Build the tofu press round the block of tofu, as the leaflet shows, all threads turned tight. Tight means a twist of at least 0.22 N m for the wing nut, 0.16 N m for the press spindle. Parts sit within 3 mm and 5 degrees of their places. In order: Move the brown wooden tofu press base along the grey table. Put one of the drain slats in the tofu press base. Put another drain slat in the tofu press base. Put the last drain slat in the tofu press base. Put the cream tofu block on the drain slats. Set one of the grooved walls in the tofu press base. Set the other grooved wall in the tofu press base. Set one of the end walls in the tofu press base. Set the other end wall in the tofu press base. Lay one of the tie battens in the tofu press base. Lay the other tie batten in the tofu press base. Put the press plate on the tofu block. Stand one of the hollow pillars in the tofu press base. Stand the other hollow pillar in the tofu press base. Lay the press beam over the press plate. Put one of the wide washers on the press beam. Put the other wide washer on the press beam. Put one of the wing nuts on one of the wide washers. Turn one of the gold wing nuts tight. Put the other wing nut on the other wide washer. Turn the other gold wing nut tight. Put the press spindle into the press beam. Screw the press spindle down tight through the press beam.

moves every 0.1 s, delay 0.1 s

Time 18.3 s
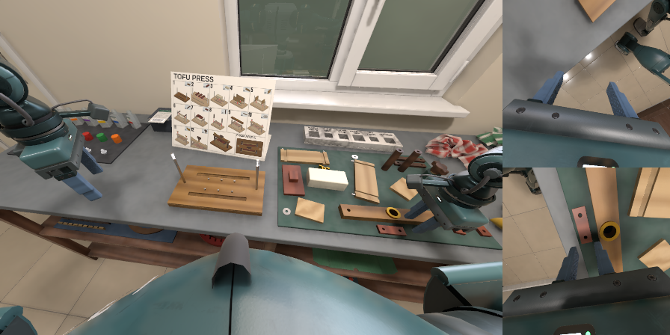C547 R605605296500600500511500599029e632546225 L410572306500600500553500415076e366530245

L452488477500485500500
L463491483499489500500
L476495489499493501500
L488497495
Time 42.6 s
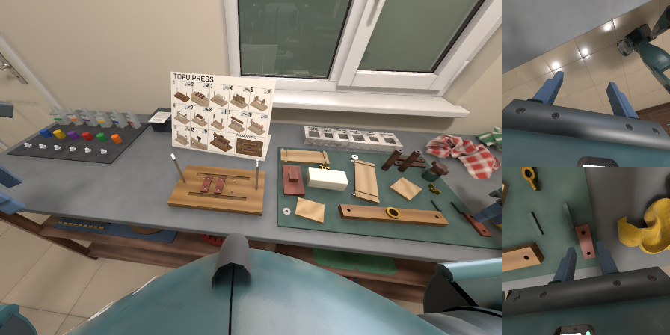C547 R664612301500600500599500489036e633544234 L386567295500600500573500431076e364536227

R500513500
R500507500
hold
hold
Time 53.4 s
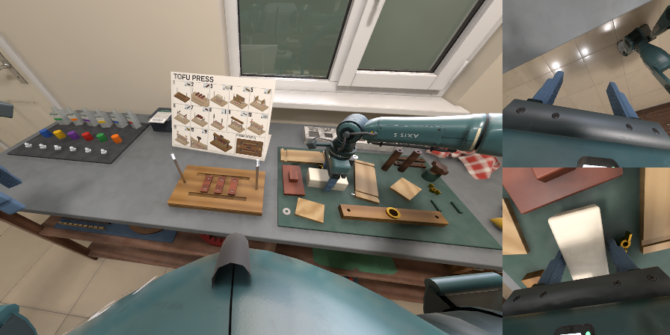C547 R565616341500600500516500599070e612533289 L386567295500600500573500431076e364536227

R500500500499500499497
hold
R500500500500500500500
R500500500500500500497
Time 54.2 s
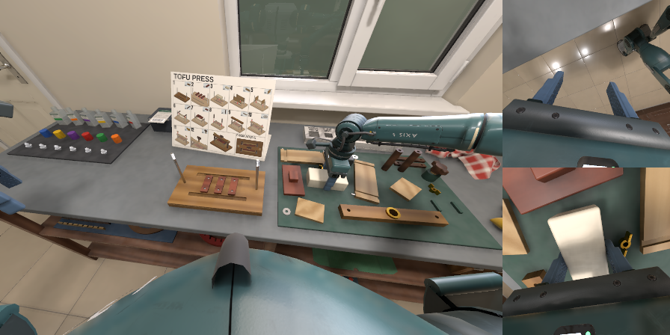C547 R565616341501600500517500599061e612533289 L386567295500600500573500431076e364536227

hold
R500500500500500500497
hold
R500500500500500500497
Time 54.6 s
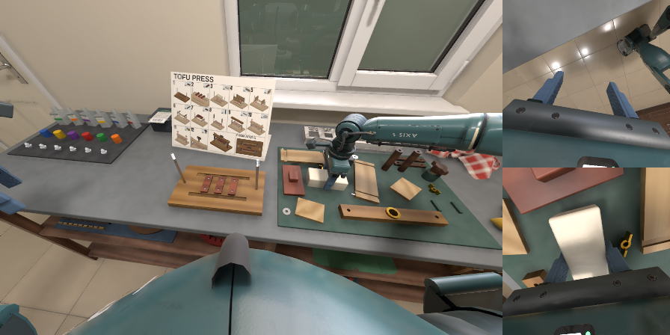C547 R565616341501600500517500599056e612533289 L386567295500600500573500431076e364536227

hold
R500500500500500500497
hold
R500500500500500500497
hold
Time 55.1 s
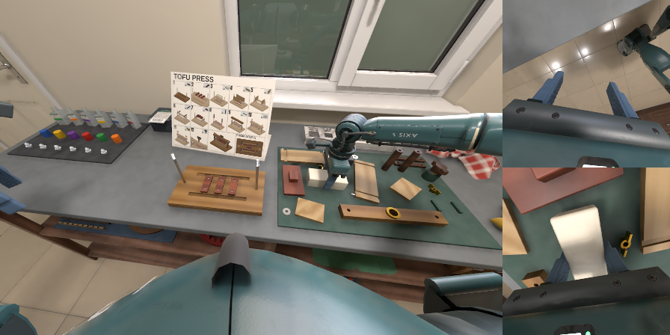C547 R565616341501600500517500599052e612533289 L386567295500600500573500431076e364536227

R500500500500500500497
hold
R500500500500500500497
hold
hold
R500500500500500500497
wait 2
R498489500
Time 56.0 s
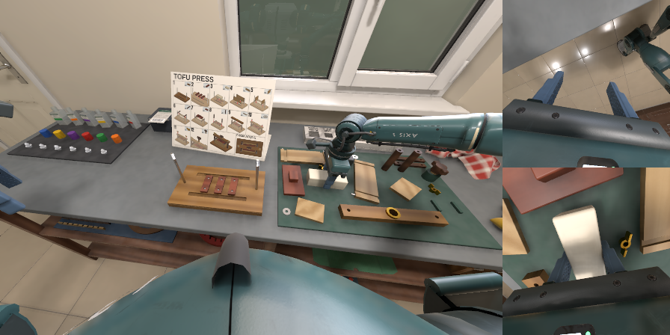C547 R565616341501600500517500599048e612533289 L386567295500600500573500431076e364536227

R493477499
R480465499e495483503
R468457498500499500500e488480509
R458455497e482479513
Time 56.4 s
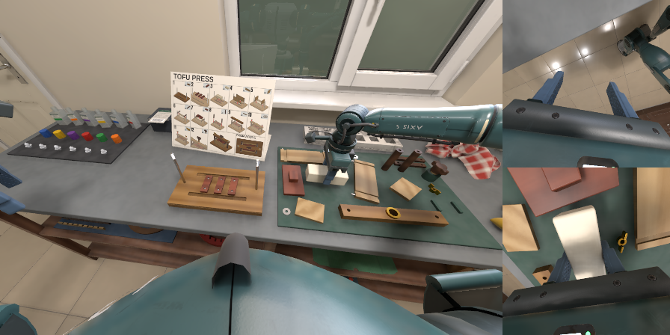C547 R559605340501600500516500599048e610527291 L386567295500600500573500431076e363536227

R452457496500499500500e477480516
R451458497e473480517
R451458497e469479517
R451460496500499501500e465478516
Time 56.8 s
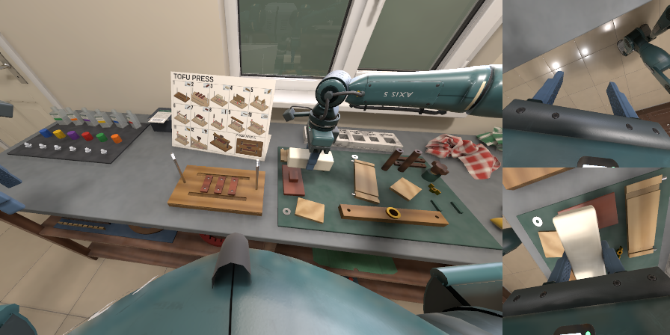C547 R538586339501600500515500599048e598518298 L386567295500600500573500431076e363536227

R452466496e465481514
R449477496500499500500e460486515
R445490496500499500500e455492516
R441497497500499500500e450496515
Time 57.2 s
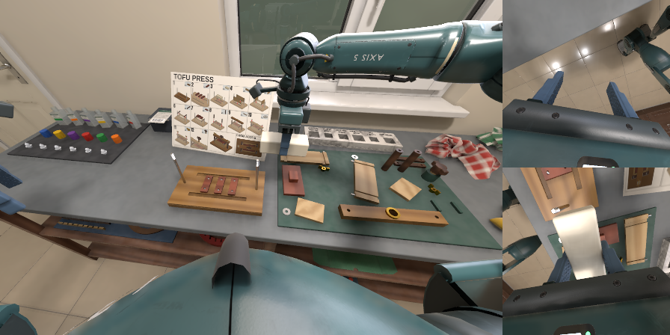C547 R518574338501600500514500599048e585512303 L386567295500600500573500431076e363536227

R438499496e446499513
R443502496500499500500e450501508
R452506496
R463519498
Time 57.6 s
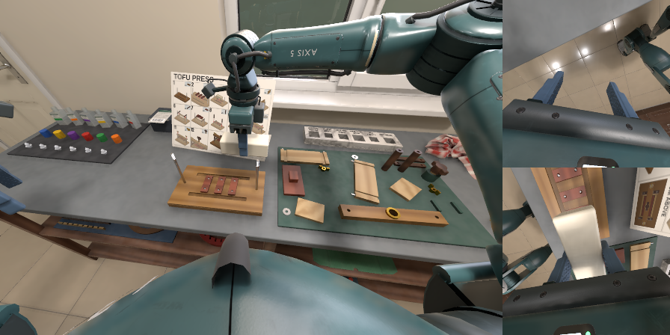C547 R493574336502600499513500599048e562511309 L386567295500600500573500431076e364536227

R472532499501499501500
R477543499
R479545499
R483536499500500500500
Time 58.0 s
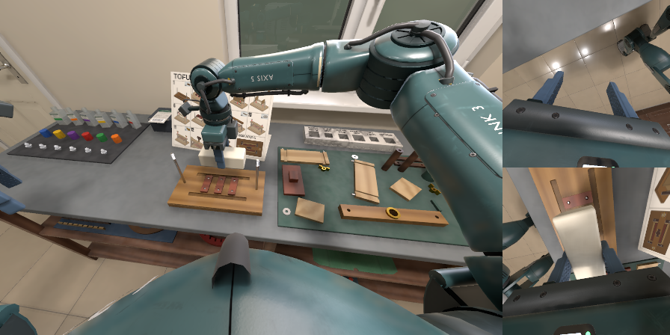C547 R478587335501600500512500599048e548519311 L386567295500600500573500431076e364536227

R489524500
R495511500
hold
hold
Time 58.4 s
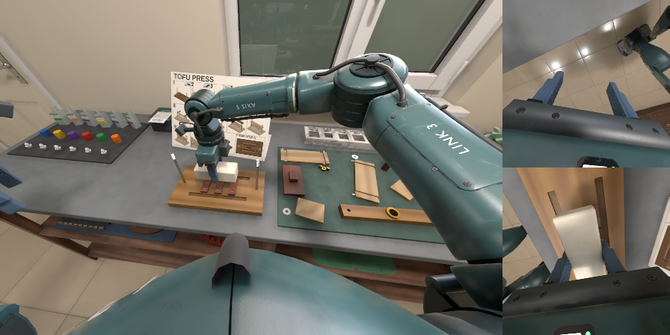C547 R473599335501600500512500599048e542526312 L386567295500600500573500431076e364536227

hold
hold
R500507500
R500515500
R501519500
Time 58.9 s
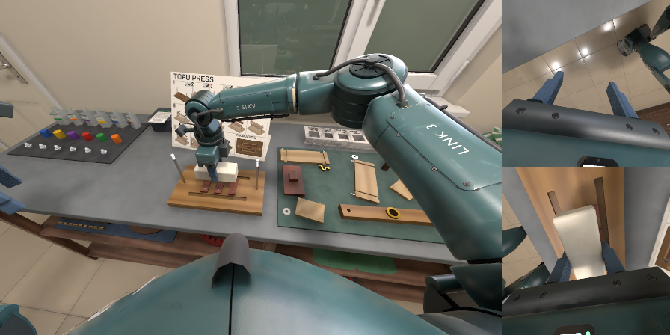C547 R473600335501600500512500599048e542526312 L386567295500600500573500431076e364536227

R501517501
R500513500
R500509500
R500506500
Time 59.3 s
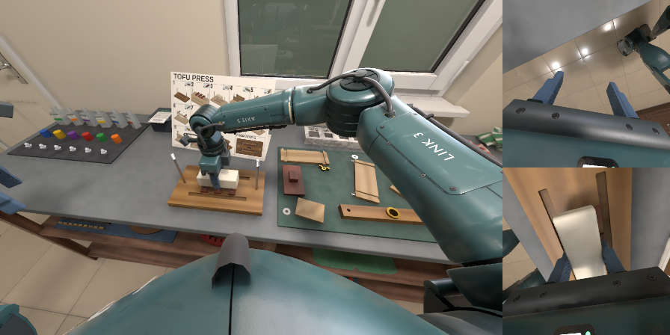C547 R473608335501600500512500599048e541531312 L386567295500600500573500431076e364536227

R500504500
R500502500
hold
hold
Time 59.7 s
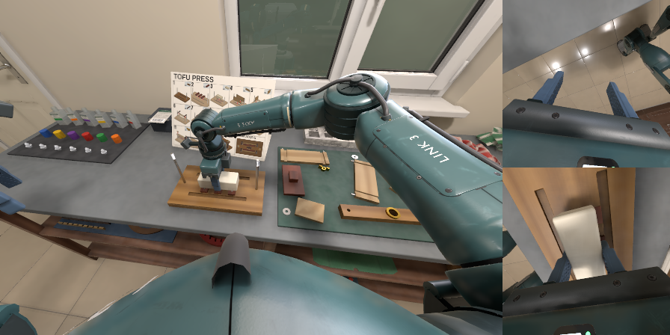C547 R473610335501600500512500599048e541532313 L386567295500600500573500431076e364536227

R500501500500500500522
R500500500
hold
hold
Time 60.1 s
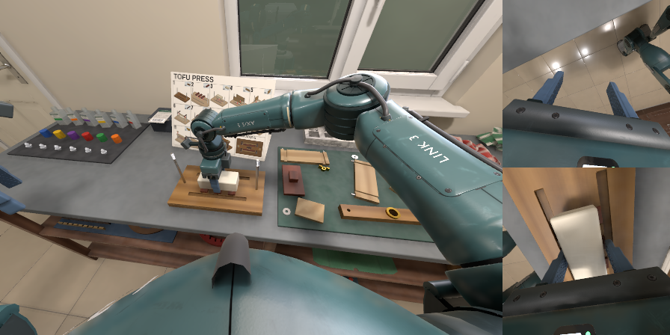C547 R473610335501600500512500599070e541532313 L386567295500600500573500431076e364536227

hold
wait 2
R500489500
R501478500
R504468500500502500500
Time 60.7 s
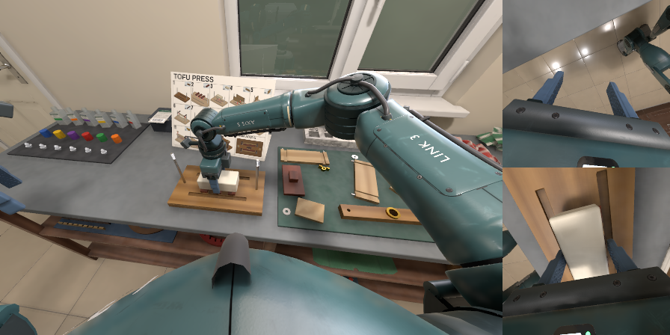C547 R473608335501600500512500599070e541531312 L386567295500600500573500431076e364536227

R510464500500504500500
R523464501500509500500
R537467503500515500512e537473497
R546466503500519500500
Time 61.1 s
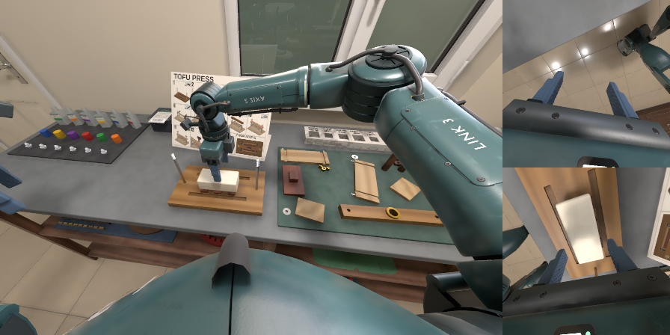C547 R481592335501600500522499597070e553519312 L386567295500600500573500431076e364536227

R550466503500520500500
R550470503500520500500
R550477503500521500500
R554490504499522500500
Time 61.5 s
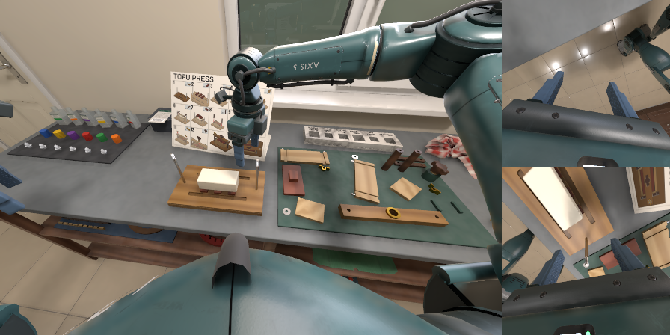C547 R500579336500600501548499588082e569511308 L386567295500600500573500431076e364536227

R558501505499524500500
R561510505500525500500e546502481
R561516504500525500500e543505479
R559518504499524500500e539509479
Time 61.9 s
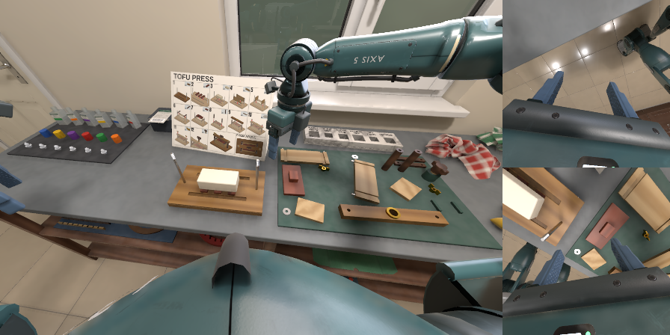C547 R528579338500600501579500561082e595512298 L386567295500600500573500431076e363536227

R560519505500524499500
R560519504500525499500
R560519504500525500500
R560518505500524500500
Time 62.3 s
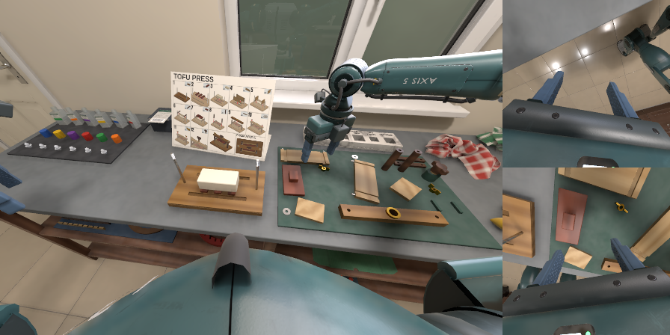C547 R555587340500600500596500527082e611518287 L386567295500600500573500431076e363536227

R561519505500524500500e524513476
R559519504499524500500e521517478
R559518504500524500500e519520479
R555517503500522499500
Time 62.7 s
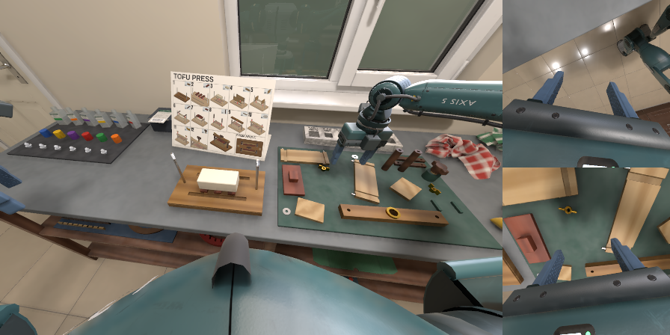C547 R579594342499600500600501494082e619523279 L386567295500600500573500431076e364536227

R548514503500519499500
R535510503500515500500
R521507502500509500500
R511503501500504499500
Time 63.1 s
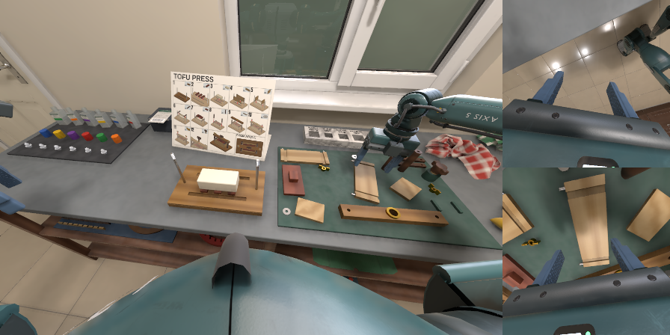C547 R601601343499600500593501464082e623529273 L386567295500600500573500431076e363536227

hold
R500500500500500500500
hold
R499502500
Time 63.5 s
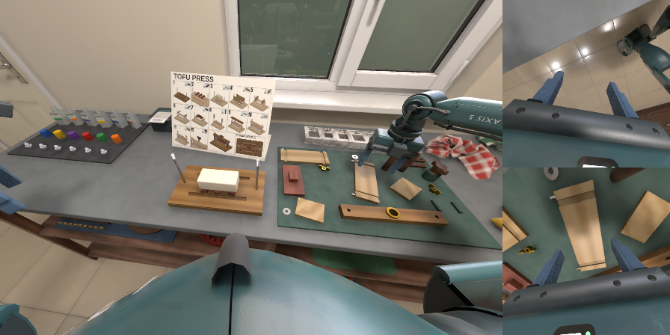C547 R602602343500600500593500462082e624529273 L386567295500600500573500431076e364536227

R499511501
R499522501499500499500
R499528501
R500528501
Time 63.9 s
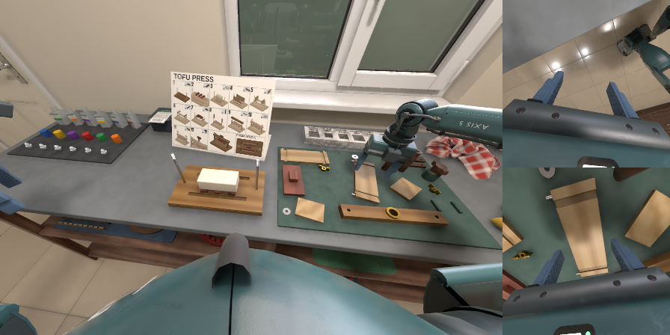C547 R602608343501600499593499462082e623530274 L386567295500600500573500431076e364536227

R500524500
R500517500
R500509500
hold
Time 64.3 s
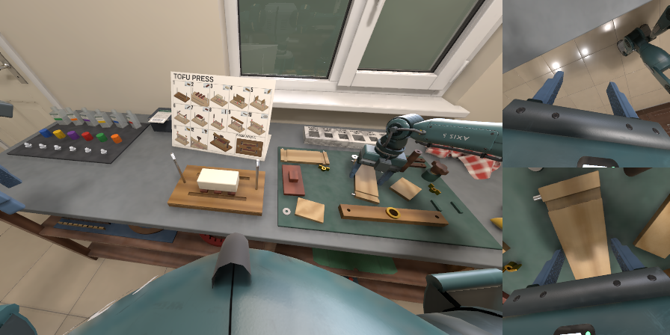C547 R602618343501600499593499462082e621533277 L386567295500600500573500431076e364536227

hold
R500500500500500500460
R500500500500500500460
R500500500500500500460
R500500500500500500460
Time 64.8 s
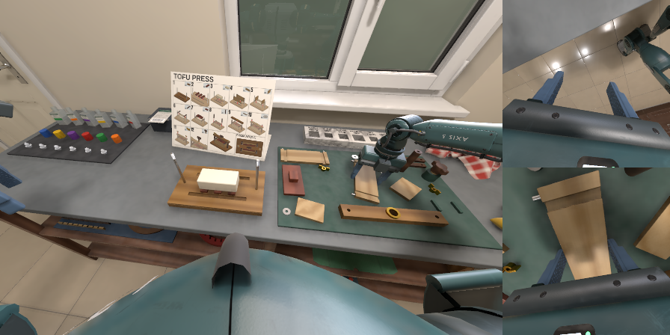C547 R602618343501600499593499462070e621533277 L386567295500600500573500431076e364536227

R500500500500500500490
R500500500500500500490
R500500500500500500490
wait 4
R497490499 L508497501500505498500
R491479498500499502500 L518494503501512495460
R477472495500497505500 L529490505502520493460
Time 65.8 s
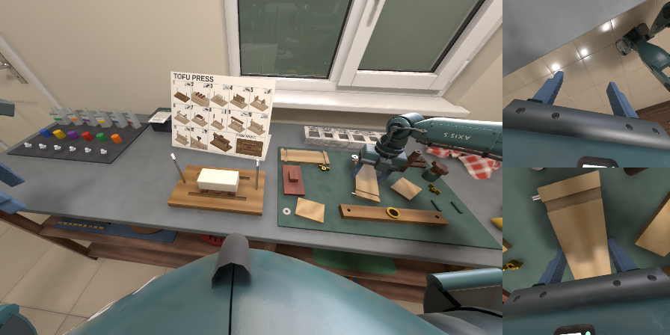C547 R600613343499600499593500463070e622532276 L390565295503600500566498425073e364535228

R462469492499495508500 L538488506503527491460
R451469489499494510500 L544486507504531489468
R445470488500493512500 L547485507506533489500e503487517
R442470487500493513500 L548485508508534488500
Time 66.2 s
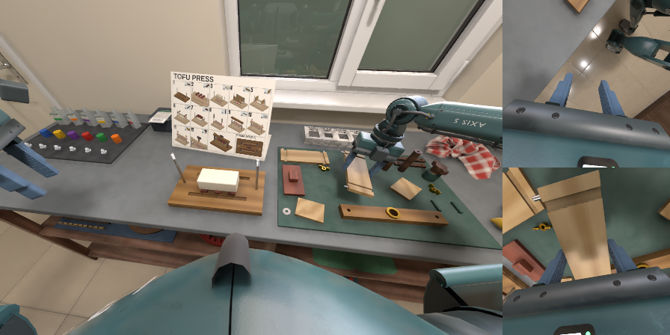C547 R583602339488599498595511469070e623530274 L406560298516599501532496405042e364533234

R440469487501493514500 L549486509510534488500
R440471487501493513500 L548488510511533488500
R441473487501493513500 L547489511512532489500
R440473487501493514500 L548490512514532489500
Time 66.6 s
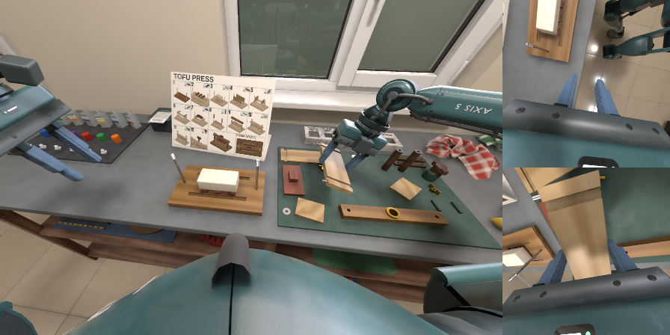C547 R557589334469595497593530480070e622528276 L428554301534594503480510402032e365528242

R440474487502493514500e490492513 L548491512515532488500
R439475486503493514500e487490515 L548492511517531488500
R439476486503493513500 L547493511518530489500
R438476487503493514500 L549494509520529489500e510497524
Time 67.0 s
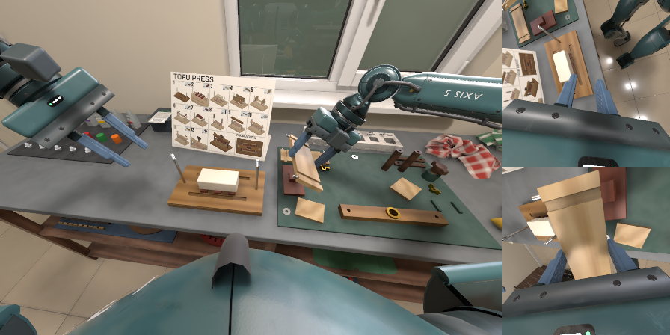C547 R527576327449586496586551492070e615524284 L452550307552585503438541433032e370524256

R439477487503494514500 L550495508521528489500e511497524
R444480488504495513500 L548496505522527490500
R449483489504495512500 L546497503522525490500
R462487493502496509500 L538502502517518492500
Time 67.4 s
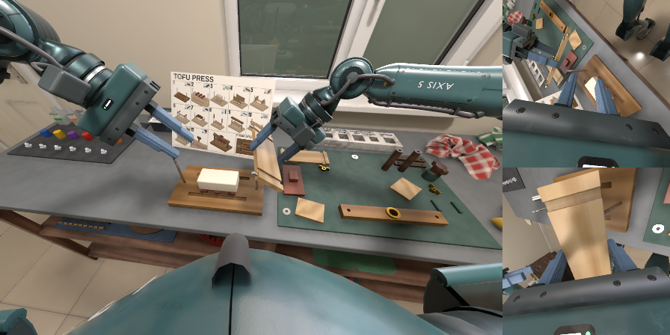C547 R504568322435576495576565502070e609523291 L471548309565576504427564474032e374524264

R475491495502498506500 L530507501511511495500
R488496498 L522510500506505498500
R497499499500500501500 L516511500503502499500
L508508501
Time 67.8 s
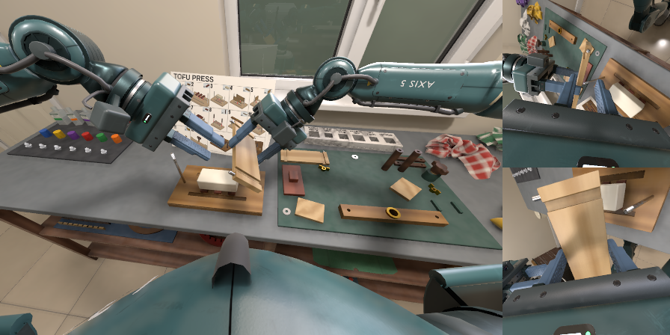C547 R495565320430571495571570505070e604522295 L484551309570571505429571495032e378526272

L502503501
hold
hold
R500500501 L507503502e503496504
L513506503
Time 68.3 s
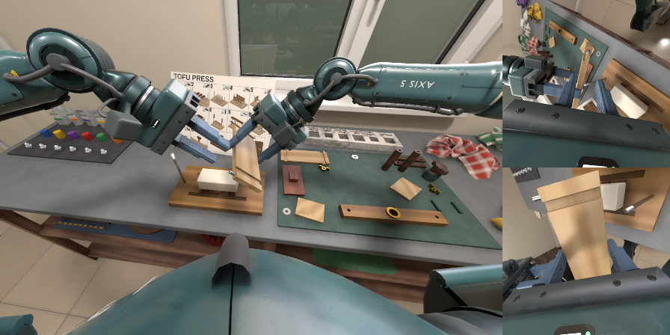C547 R495565320430571494571570505070e604523295 L485553309571571505430571495032e379527274

L514507503
L512508502
L510509502
L508508501
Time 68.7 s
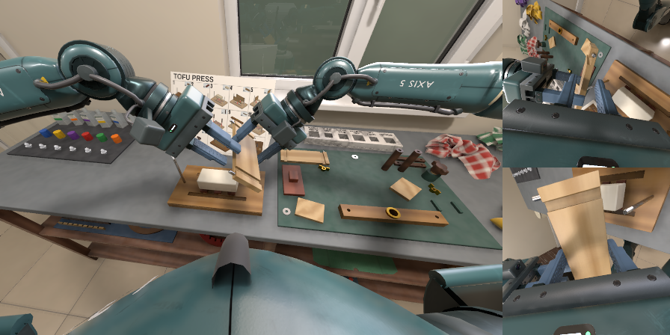C547 R495565320430571494571570505070e604523295 L492556310571571505430571495032e384526279

L504504501
L501501500
hold
L500500500500500500468
hold
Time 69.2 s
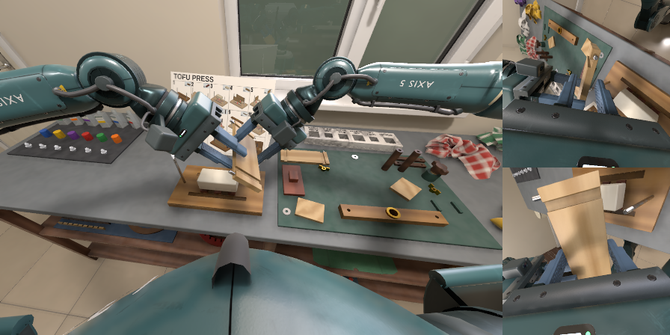C547 R495565320430571494571570505070e604523295 L493558311571571505430571495032e384526280

hold
hold
hold
hold
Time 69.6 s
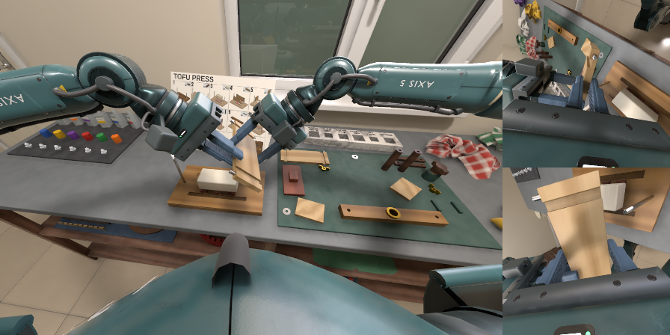C547 R495565320430571494571570505070e604523295 L493558311571571505430571495011e384526280

hold
hold
R500500500500500500515
hold
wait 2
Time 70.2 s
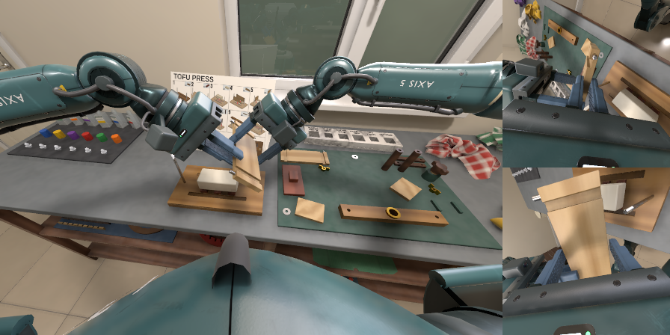C547 R495565320430571494571571505081e604523295 L493558311571571505430571495011e385526280

hold
hold
R507493500 L498505503495494504500
R514487501 L495511506488487509500
R520485504499502499500 L494515508483480513500
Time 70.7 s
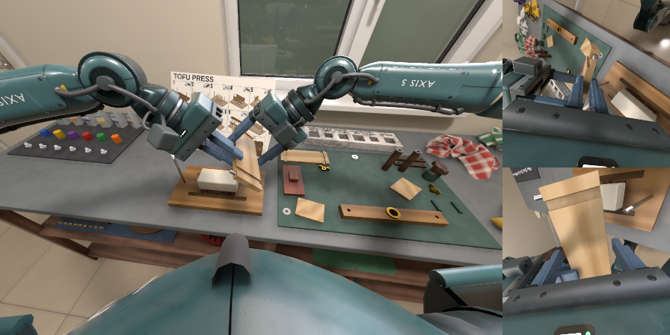C547 R496564320430571494571570505085e605523295 L493559311569572505428569490011e385525280

R523487508496505497497 L492518510481475516500e518477511
R525498516491510493500 L491519511481472518500
R525511523486516490500 L490519511483470518500
R527519529484521487500 L490519511485469518500
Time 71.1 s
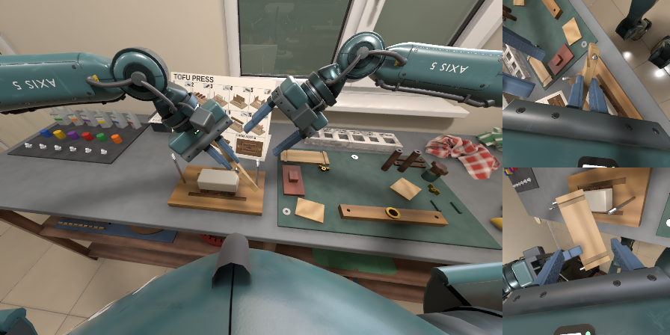C547 R506560324433574495575566494082e609521291 L490567315548588504427543447011e393517286

R530523533483525485500 L490519511487468518500
R532525534484527484500 L491519511490468518500e530482511
R532526534485528484500e487491508 L491519511493468518500
R532527535486529484500e484491510 L491521510496471516500
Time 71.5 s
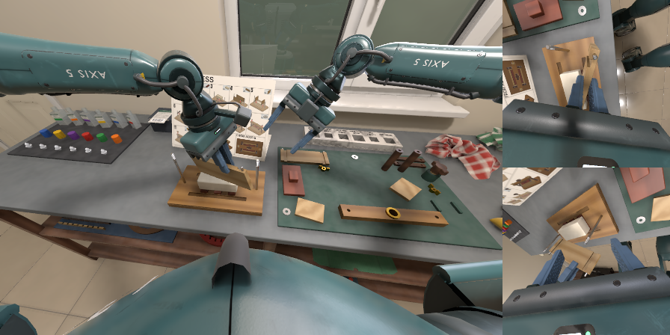C547 R521570340452588497575539446082e604518293 L485577321517598501459508409011e409507292

R532529535488530484500 L492524508497476513500
R532531535490531484500 L495523504499485508500
R533532534492532485500 L499520501500494503500
R533532534494532485500 L500512500
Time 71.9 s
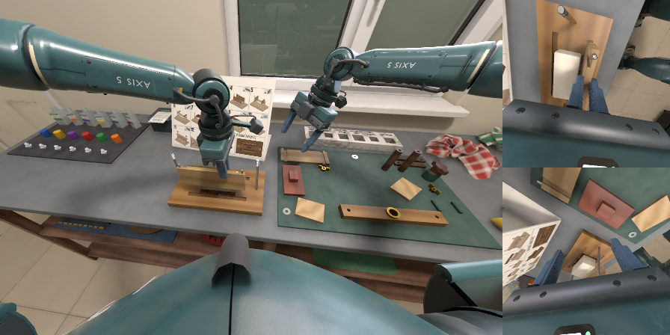C547 R535584355473596498546511412082e596517299 L482587324501600501488501401011e416508295

R531533534495531485500
R528530530497528487500
R524525525499524489500e482516512
R518519518500518492500e487515509
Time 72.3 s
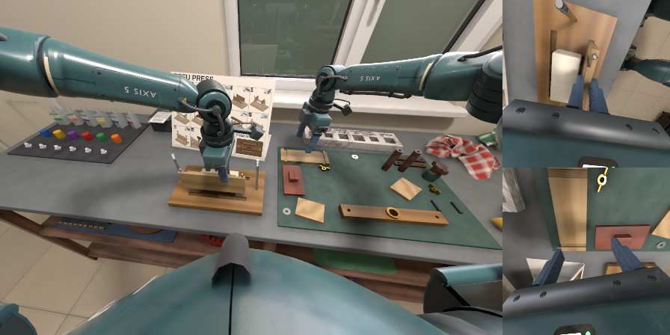C547 R548596368491600499509500400082e588520305 L482589324501600500488501401011e416509296

R511513512501511495500e491509506
R505506506501505497500e495504503
hold
hold
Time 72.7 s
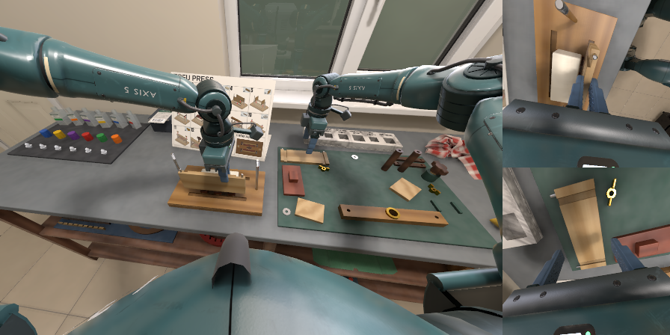C547 R553602374500600500489500401082e584525308 L482589324501600501488501401011e416509296

R500499500500500500500
hold
L500501500
L501506500500500502500
L501512500500500503500
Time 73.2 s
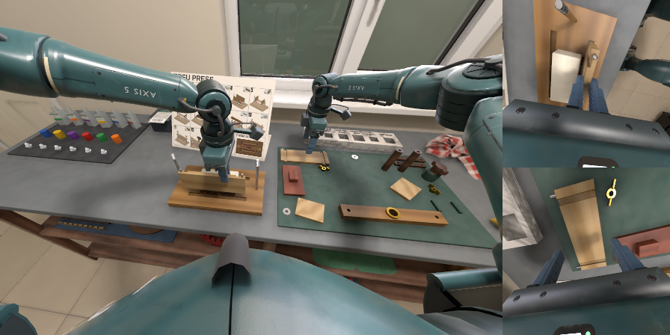C547 R553602374500600500489500401082e583525308 L482589324501600500488501401011e416509296

L501515500
L501514500501500502500
L500511499
L500508499
